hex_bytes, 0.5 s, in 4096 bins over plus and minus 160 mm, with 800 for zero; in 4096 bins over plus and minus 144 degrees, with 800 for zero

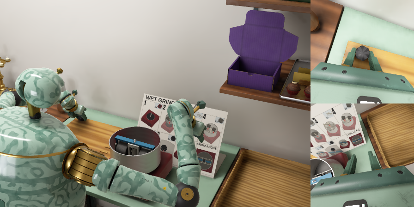R 145 845 1243, 33 82 46, 81 0 -59, 36. L -426 1101 1829, 22 84 50, 92 0 -39, 38. Base. Camera 1133, -1 49 87, 100 2 0

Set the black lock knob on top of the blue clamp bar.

800800800800800800AC38DA99049D7D880183FFFF800800800
